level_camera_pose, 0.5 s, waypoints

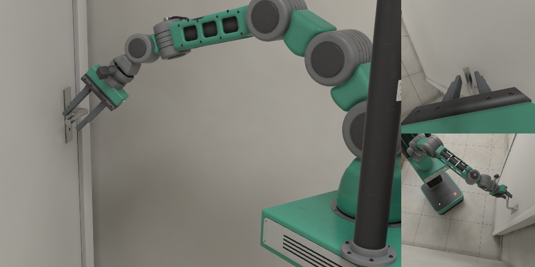R -315 362 1445, -69 71 13, -70 -70 15, 38. Camera 1383, 1 26 96, 100 -2 0
R421591611431571513430430515038

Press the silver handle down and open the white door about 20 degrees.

R418593612430571513431429514000
